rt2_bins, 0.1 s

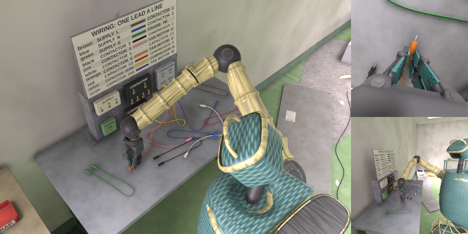R 591 122 32, -1 4 -100, 96 29 0, 10. Base. Camera -189 483 1193, 55 -42 -72, -61 -79 0

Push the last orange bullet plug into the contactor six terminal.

0 134 114 141 127 126 103 255 128 128 128
